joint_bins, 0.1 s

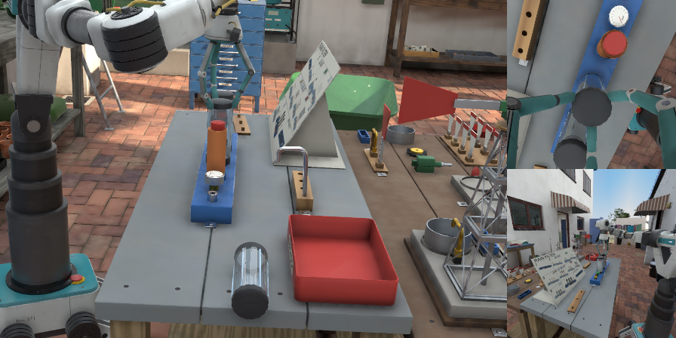R joints 95 81 -72 116 -82 106 69, 394 -357 192, -1 0 -100, -84 55 1, 50, tips 0 -31 198, 27 16 199, -27 16 199. Torso joints 287. Base. Camera -129 -1680 574, 40 85 -36, 91 -40 6

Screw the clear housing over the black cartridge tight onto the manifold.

127 129 129 129 128 127 169 51 128 128 128 128 128 128 128 128 128 128 128 128 128
